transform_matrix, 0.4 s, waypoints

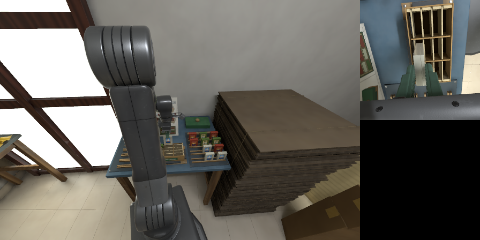R 415 -133 996, 0 0 -100, -96 27 0, 15. Base. Camera -89 -30 1530, 73 -26 -63, -34 -94 0
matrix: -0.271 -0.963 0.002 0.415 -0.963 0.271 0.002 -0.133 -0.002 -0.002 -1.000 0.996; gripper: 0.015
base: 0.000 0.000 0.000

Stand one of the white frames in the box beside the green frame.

matrix: -0.263 -0.965 0.015 0.415 -0.965 0.263 -0.003 -0.133 -0.001 -0.015 -1.000 0.964; gripper: 0.008
